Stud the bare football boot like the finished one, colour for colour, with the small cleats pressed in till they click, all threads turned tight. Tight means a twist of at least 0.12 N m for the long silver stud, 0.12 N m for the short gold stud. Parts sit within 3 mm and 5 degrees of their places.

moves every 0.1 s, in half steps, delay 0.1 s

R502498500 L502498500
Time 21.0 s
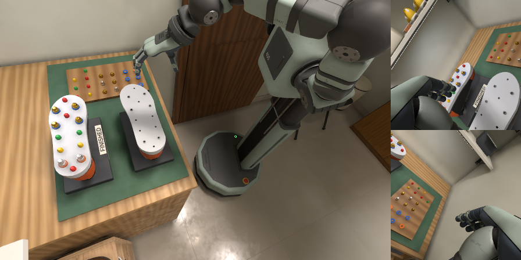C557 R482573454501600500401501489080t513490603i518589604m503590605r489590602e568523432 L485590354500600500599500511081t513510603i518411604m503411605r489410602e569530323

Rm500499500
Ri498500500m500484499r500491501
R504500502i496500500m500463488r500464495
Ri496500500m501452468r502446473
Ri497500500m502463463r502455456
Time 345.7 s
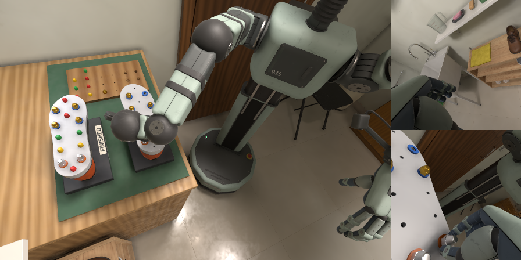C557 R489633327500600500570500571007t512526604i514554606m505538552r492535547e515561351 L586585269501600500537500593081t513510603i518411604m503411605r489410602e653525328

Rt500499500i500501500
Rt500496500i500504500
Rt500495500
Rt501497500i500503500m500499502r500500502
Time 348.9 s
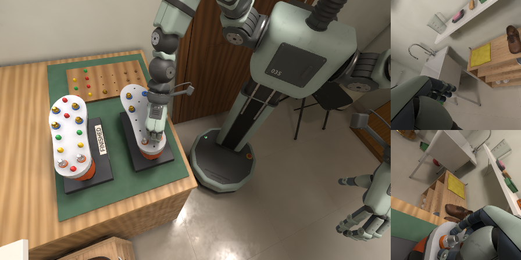C557 R489633327500600500519500402014t513521604i513559606m505537562r492533555e506529388 L586585269501600500537500593081t513510603i518411604m503411605r489410602e653525327

R502500500500392500500
R502500500500392502500
R504498502500394502500
R504498504500396500500
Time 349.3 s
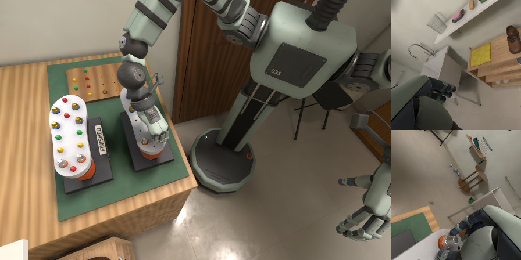C557 R489633327499600500579500439014t513521604i513559606m505537562r492533555e498539382 L586585269501600500537500593081t513510603i518411604m503411605r489410602e653525327

R504498504500394500500
R502500502500394502500
R504500502502396502500
R504498502502396502500
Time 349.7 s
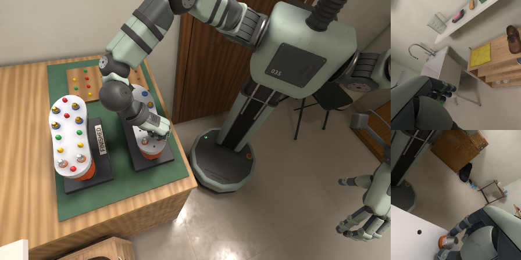C557 R489634327500600500599500516014t513521604i513559606m505537562r492533555e495553371 L586585269501600500537500593081t513510603i518411604m503411605r489410602e653525328

R504498502502394502500t500501501i500497500
R504498504502396502500t500504501i500494500
R504498504500406502500t500504500
R504498504500444500500t500506500i500493500
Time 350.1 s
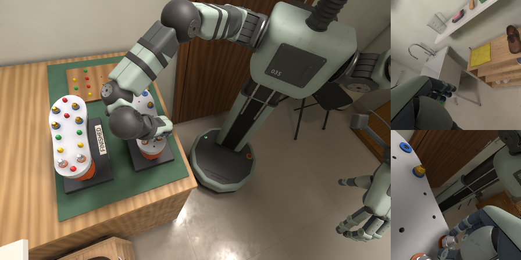C557 R490633326500600500555500584009t513524605i513554606m505537562r492533555e501561361 L586585269501600500537500593081t513510603i518411604m503411605r489410602e653525328

Rt500506500i500493500
Rt500505500i500496500
Rt500502499i501495499
Rt501507498i502491497m500500499r500500499
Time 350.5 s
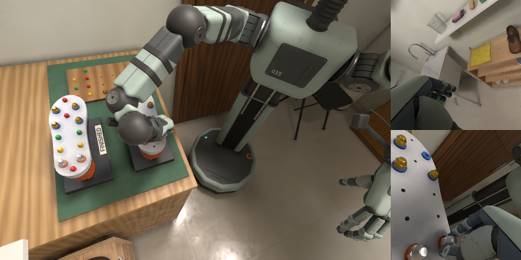C557 R490633327500600500553500585005t512526605i513552606m505537562r492533555e502561360 L586585269501600500537500593081t513510603i518411604m503411605r489410602e653525328

R502500504500510502500t501511496i502487495m500500497r500500497
R502500504500550500500t502512496i502487495
R500498504500588500500m500500497
R500498504498602500500t502512496m500500497r500500498
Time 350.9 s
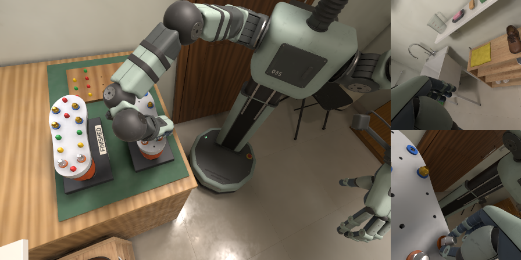C557 R490633327500600500579500561004t512526604i513550606m505537560r492534552e498559365 L586585269501600500537500593081t513510603i518411604m503411605r489410602e653525328

R500498504498606500500r500500498
R502498504500606498500m500500497r500500498
R502498504500606498500
R502498504500606500500m500500497r500500498e506438552
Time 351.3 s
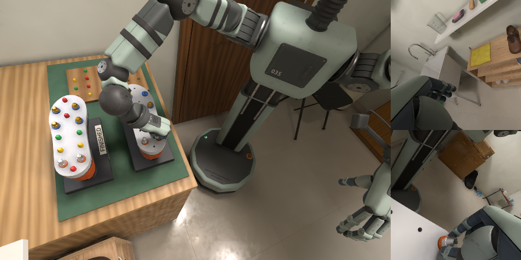C557 R489634327500600500599500485004t511527604i513550606m505537556r492534550e496548375 L586585269501600500537500593081t513510603i518411604m503411605r489410602e653525328

R502496504500606500500
R502496506498608500500
R502498504500606500500t504511497m500500498r500501499
R502498504500606500500
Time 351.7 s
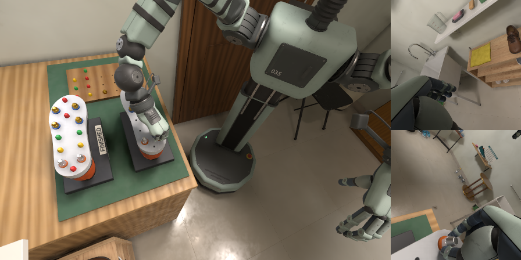C557 R489633327500600500557500418004t511527604i513551606m505537554r492534549e500535386 L586585269501600500537500593081t513510603i518411604m503411605r489410602e653525328

R502498506500608500500
R504498506500608500500t504511497m500501499r500501499
R504498506500606500500
R504498504500600500500
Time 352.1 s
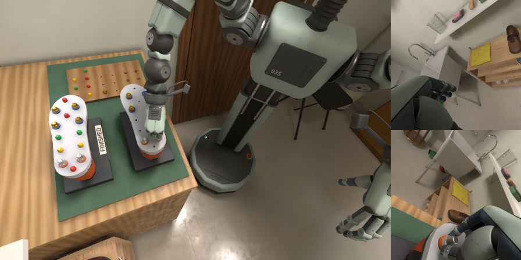C557 R489633327500600500479500402004t512528604i513552606m505538553r492535548e510526386 L586585269501600500537500593081t513510603i518411604m503411605r489410602e653525327

R506498503502594500500e586482443
R506498503502594500500r499501499e577494441
R506498503500594500500e571506440
R506498503500596502500
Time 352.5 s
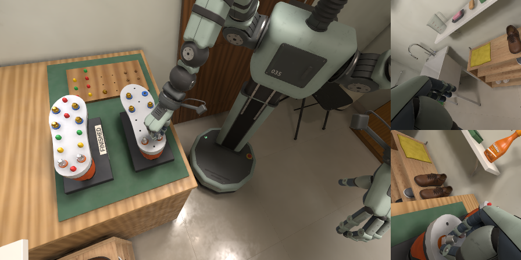C557 R489633327501600500420500440004t513528604i513552606m505538553r491536547e527524375 L586585269501600500537500593081t513510603i518411604m503411605r489410602e653525328

R506498501500602502500
R506498501500606500500
R504498502500608500500
R504500502500608500500
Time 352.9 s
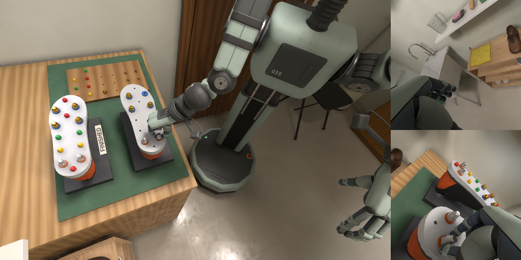C557 R489633327500600500403500524004t514528604i513551606m505538553r491536547e538531362 L586585269501600500537500593081t513510603i518411604m503411605r489410602e653525328

R504498502500608498500
R502498500500608498500
R502500500500606498500
R502498502500606498500
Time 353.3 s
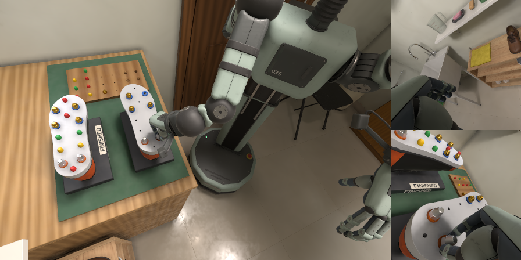C557 R489633327500600500443500582004t513528604i513551606m505538553r491536547e534542353 L586585269501600500537500593081t513510603i518411604m503411605r489410602e653525328

R502498502500606498500
R502500502500606498500
R500500502500604498500t500510497
R500498504500604498500t500505498i501493498
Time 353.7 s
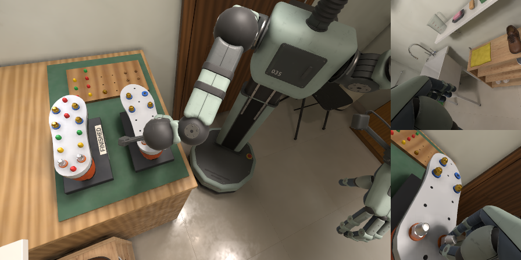C557 R489633327500600500520500598004t513527604i513551606m505538553r491536547e525556348 L586585269501600500537500593081t513510603i518411604m503411605r489410602e653525328

R500498504500606498500t501500500i500500501
R500498504500582498500t501500500i500501500e447524516
R502498504500538498500t501500500
Rt501499500i500501499
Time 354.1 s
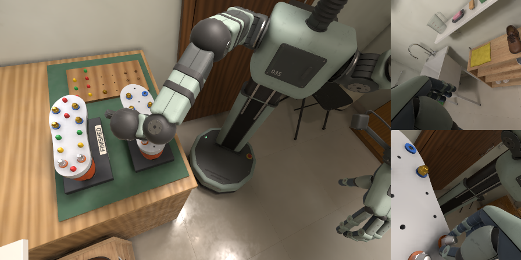C557 R489633327500600500571500571007t513526604i513553606m505538553r491536547e515561351 L586585269501600500537500593081t513510603i518411604m503411605r489410602e653525328

Rt501499500
Rt501495500i499505500
Rt500493500i499506500m500500502r500499504
R500500504t500495500i500505500m500499506
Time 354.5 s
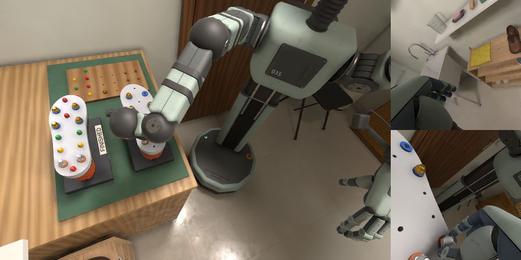C557 R489633327500600500570500571013t514522605i512557606m505538553r491536547e515561351 L586585269501600500537500593081t513510603i518411604m503411605r489410602e653525328

Rt499498500m500497506r500500505
R502500504500496500500t499501500m500500504r501499505
R502498504500460502500i500499500m500501503
R502498502500418502500m500501503r501499503
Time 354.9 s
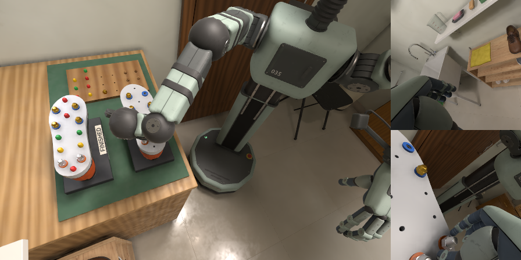C557 R488634327500600500554500584015t513520605i513559606m505537559r492534554e517560350 L585585269501600500537500593081t513510603i518411604m503411605r489410602e653525328

R504498502500398502500m500499503r500499502
R506498501500394502500m500499503
R504498504500396502500
R500498504500396500500
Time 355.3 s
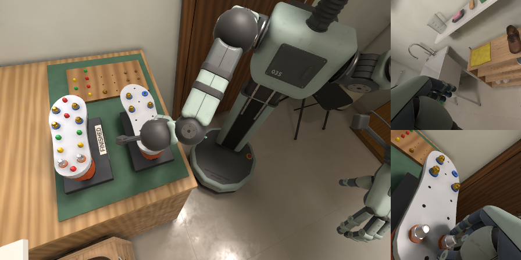C557 R489633327500600501486499599014t513520605i513558606m505536562r492534555e530550349 L586585269501600500537500593081t513510603i518411604m503411605r489410602e653525328

R498498504500396500500
R500500504498396502500
R500500502498396502500e539446531
R500498502500396502500
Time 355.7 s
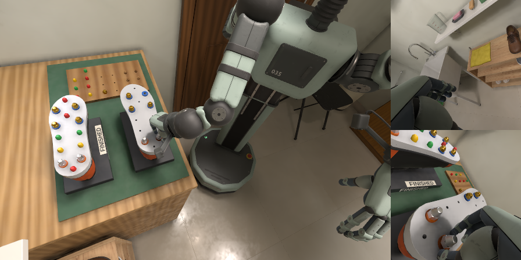C557 R489634327500600500419500558014t512520605i513558606m505536563r492534555e538537356 L586585269501600500537500593081t513510603i518411604m503411605r489410602e653525328

R500498504500396502500
R500500502500394500500
R498500502500394500500
R498498502498396500500
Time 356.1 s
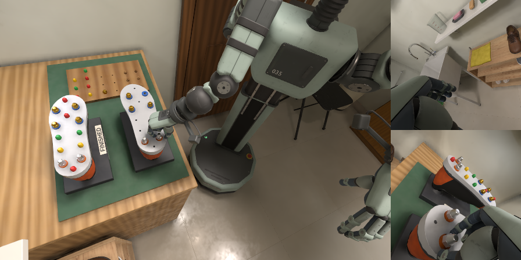C557 R489634327500600501402500482014t512520605i513558606m505536563r492534555e539528365 L586585269500600500537500593081t513510603i518411604m503411605r489410602e653525327

R498498502498398500500
R498498502500402500500e420486557
R498498502500406500500
R498498502498406500500
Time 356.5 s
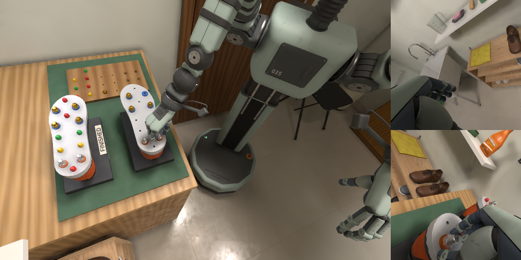C557 R489633327500600501447501415014t512520605i513558606m505536563r492534555e523524378 L586585269501600500537500593081t513510603i518411604m503411605r489410602e653525327

R500498502498404500500
R500498502500400502500
R500498500500394502500
R502500500500394500500
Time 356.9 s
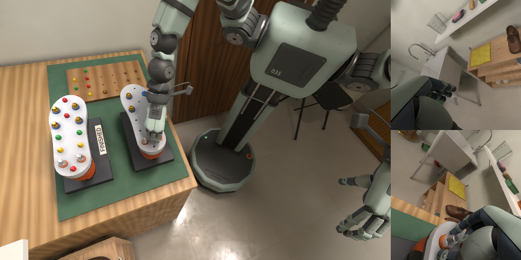C557 R489633327500600501511501401014t512520605i513558606m505536563r492534555e505529388 L586585269501600500537500593081t513510603i518411604m503411605r489410602e653525327

R502500500498394500500
R502498500498394502500
R504498502500394502500
R504498504502396500500
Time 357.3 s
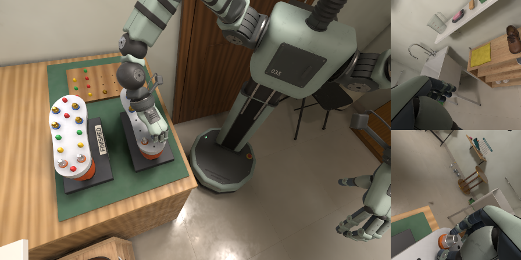C557 R489634327500600500585500448014t512520605i513558606m505536563r492534555e498540382 L586585269501600500537500593081t513510603i518411604m503411605r489410602e653525327

R504498504502396500500
R504498502500396502500
R504500502500396502500
R504498502502396502500
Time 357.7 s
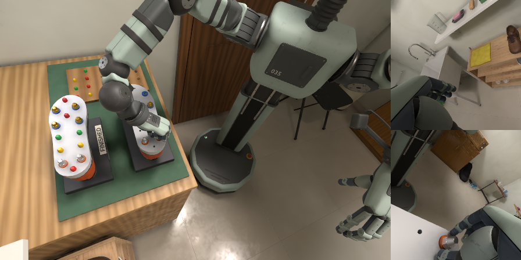C557 R489634327500600500597500525014t512520605i513558606m505536563r492534555e495553371 L586585269501600500537500593081t513510603i518411604m503411605r489410602e653525328

R502498504502396502500t500503500i500495500
R504498504500396502500t500505500i500493500
R504498504502416500500t500505500
R504498504502460500500t500505500i501493500
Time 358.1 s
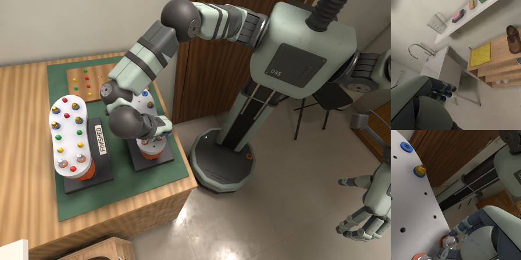C557 R489634327500600500562500579008t513524605i513553606m505536563r492534555e500561362 L586585269501600500537500593081t513510603i518411604m503411605r489410602e653525328

Rt500505500i500498499
R502498504500500502500t500505500
Rt500503499i501493498
R502500502t501507497i502489497m500500498r500500498
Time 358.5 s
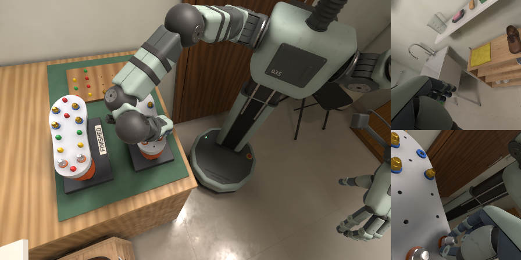C557 R489634327500600500558500581005t512526605i513552606m505536563r492534555e501561361 L586585269501600500537500593081t513510603i518411604m503411605r489410602e653525328

R502500504500522500500t501511496i502485496m500500497
R502498504498562500500r500500497
R500498504498594498500t502511497m500500497
R500500502498604498500m500500497r500500498
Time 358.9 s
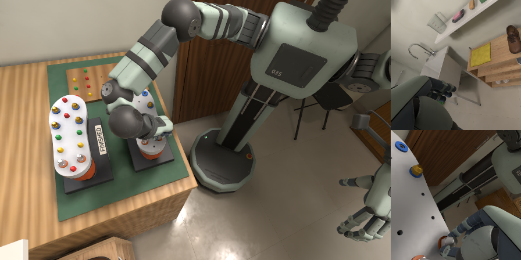C557 R489634327500600500586500551004t512527604i513550606m505536560r492534553e497558367 L586585269501600500537500593081t513510603i518411604m503411605r489410602e653525328

R500500502500604500500r500500498
R502498504500606500500m500500497r500500498
R502498504500606498500
R500500504500606498500m500500497r500500498e510442549
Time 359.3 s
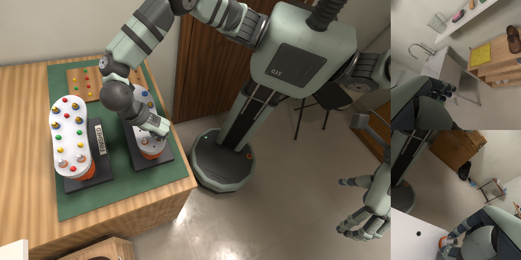C557 R489634327500600500596500473004t512527604i513550606m506537556r492534551e496547376 L586585269501600500537500593081t513510603i518411604m503411605r489410602e653525328

R500500504500606500500
R500498504500604502500
R500498504500604500500m500501498r500501498
R500500504500606500500
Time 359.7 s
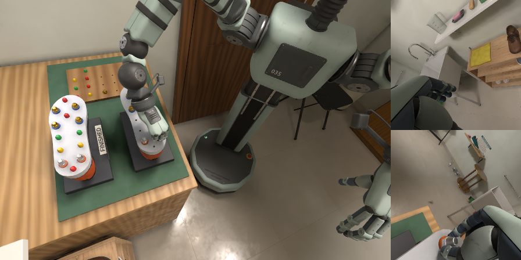C557 R489633327500600500547500412004t512527604i513550606m506537554r492534549e501534386 L586585269501600500537500593081t513510603i518411604m503411605r489410602e653525328

R502500506500606500500
R502500506502604500500
R502500506502602500500r500501499
R502500506500598502500e574478454
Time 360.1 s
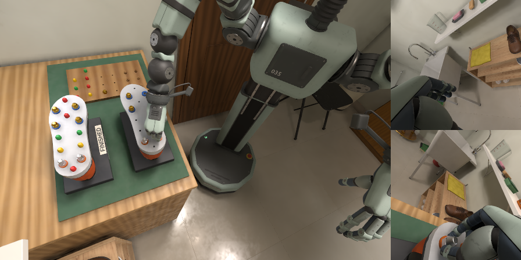C557 R489633327500600500461500408004t512527604i513551606m506538553r492535547e514525384 L586585269501600500537500593081t513510603i518411604m503411605r489410602e653525328

R504500506500594502500
R504500506502592500500e569502442
R504500504502592500500
R504500504500598500500
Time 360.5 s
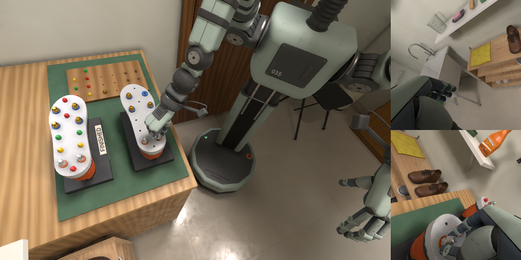C557 R489633327500600500411500454004t513527604i513551606m506538553r492536547e529524373 L586585269501600500537500593081t513510603i518411604m503411605r489410602e653525328

R504500504500604500500
R504500504500606500500
R504500504500606498500
R502500502500606498500
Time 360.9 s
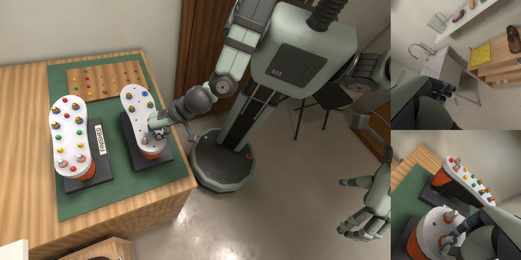C557 R489633327500600500403500523004t513527604i513551606m506538553r492536547e538531361 L586585269501600500537500593081t513510603i518411604m503411605r489410602e653525328

R502500502502606498500
R504500502500606498500
R504500502500606498500
R502500502500604498500
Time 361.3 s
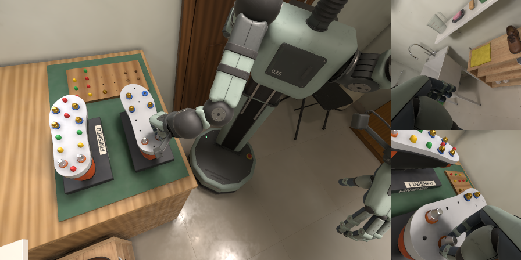C557 R489633327500600500449500586004t513527604i513551606m506538553r492536547e533543352 L586585269501600500537500593081t513510603i518411604m503411605r489410602e653525328

R502500502500604498500
R502500502500604498500
R502500502500604498500t501509497i502488496r500501500
R502500502500604498500t501504499i501495499
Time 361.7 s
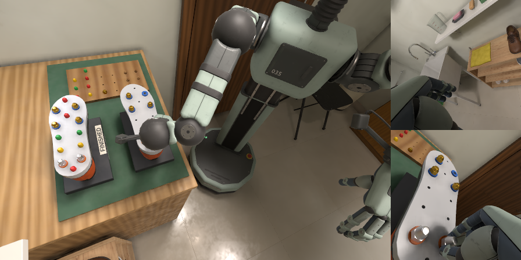C557 R489634327499600500537500593005t513527604i513551606m506538553r492536547e524557348 L586585269501600500537500593081t513510603i518411604m503411605r489410602e653525328

R502500502500602498500t500499500i500501500r500499500e437534515
R502500502500568498500r500499500
R502498504500526498500t500499500
Rt500499500i499501500
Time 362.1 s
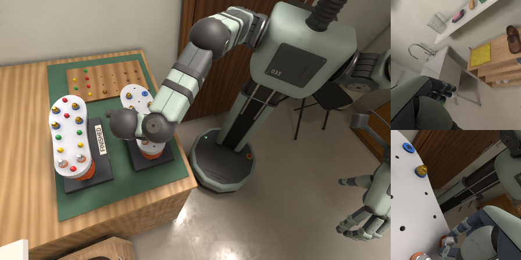C557 R489634327500600501571499570007t512525605i513552606m506538553r492535547e515561351 L586585269501600500537500593081t513510603i518411604m503411605r489410602e653525328

Rt500498500i499502500
Rt500494500i499507499m500500502r500500502
Rt501494500i500507499m500500503r500499504
R500500504t500496500i500505499m500499503r500498505
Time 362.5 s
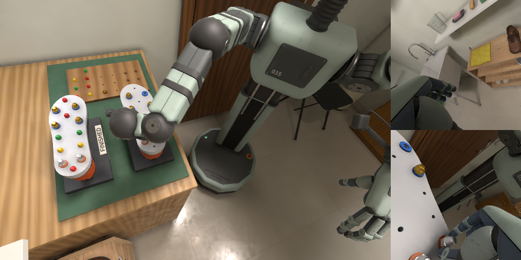C557 R489634327500600501571499571015t513520605i512559605m506537555r492535549e515561351 L586585269501600500537500593081t513510603i518411604m503411605r489410602e653525328

Rt500499500i500501500m500499506r500498505
R502500504498486500500t500501500m500499506r500500505
R502500502498444502500i500499500
R502498502500408502500
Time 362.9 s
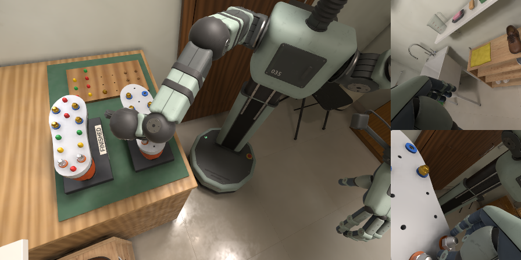C557 R488634327500600500556500583015t513520605i512559606m506536561r492534554e518559350 L585585269501600500537500593081t513510603i518411604m503411605r489410602e653525328

R504498502500394502500m500500502r500500501
R504498504500392502500
R502498504500392502500
R500498504500392502500
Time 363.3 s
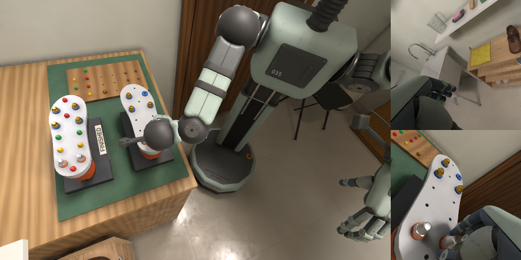C557 R489634327500600500477500597014t513520605i512559605m506536562r492534555e531549350 L586585269501600500537500593081t513510603i518411604m503411605r489410602e653525328

R500498504500394502500
R500500502500394502500
R500500502500392500500e537448533
R500498502500392500500
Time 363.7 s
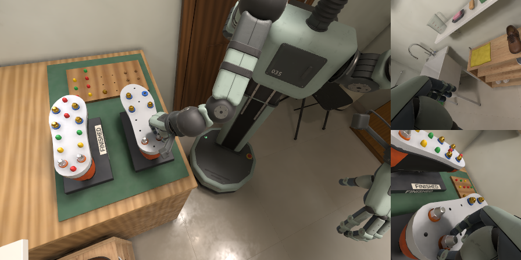C557 R489634327500600501413500549014t513520605i512559605m506536562r492534555e539536357 L586585269501600500537500593081t513510603i518411604m503411605r489410602e653525328

R500498504498394500500
R500500504498392500500
R498498502498392500500
R496498502500392500500
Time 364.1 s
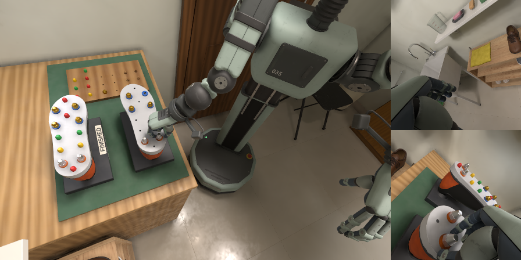C557 R489634327500600501405501470014t513520605i512559605m506536562r492534555e537527367 L586585269500600500537500593081t513510603i518411604m503411605r489410602e653525327

R498500502500394500500e441484543
R498500502498396500500e450498528
R500496500498400502500
R500498500498404502500
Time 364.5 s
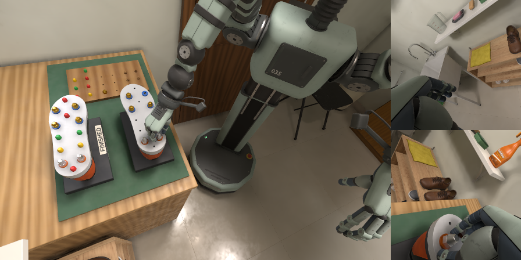C557 R489633327500600501453500412014t513520605i512559605m506536562r492534555e524525376 L586585269501600500537500593081t513510603i518411604m503411605r489410602e653525327

R498500502500400500500
R498500502500394500500
R500498500498390500500
R502498500500390502500
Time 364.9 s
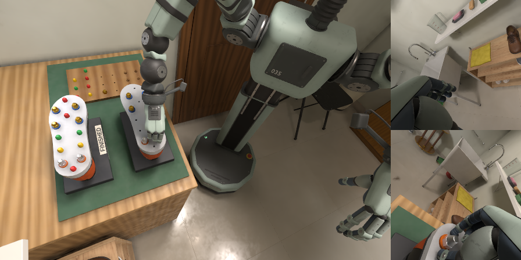C557 R488634327500600500530500405014t513520605i512559605m506536562r492534555e506532382 L586585269501600500537500593081t513510603i518411604m503411605r489410602e653525327

R502498502500392502500
R504498502500392500500t500501500i500499500
R504498502500392500500t500505500i500495500
R502500502500396502500
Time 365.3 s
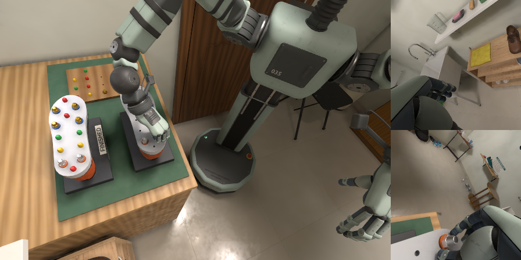C557 R489634327500600500591500458012t513521605i512557605m506536562r492534555e498544376 L586585269501600500537500593081t513510603i518411604m503411605r489410602e653525327

R500500504500430502500t500505500i501495500
R502498504502474500500t500505500i501494500
Rt500505500i500499500
Rt500505500
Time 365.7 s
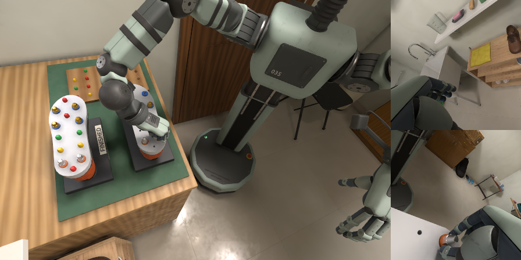C557 R489634327500600500599500489005t513527605i513554606m506536563r492534555e496550373 L586585269501600500537500593081t513510603i518411604m503411605r489410602e653525328

Rt500501499i500496499
R502498502500504500500t501505498i502490498m499500499r500500499
R504498502500534500500t501509497i502486496m500500497r500500497
R504498502500576500500t501511496i502485495
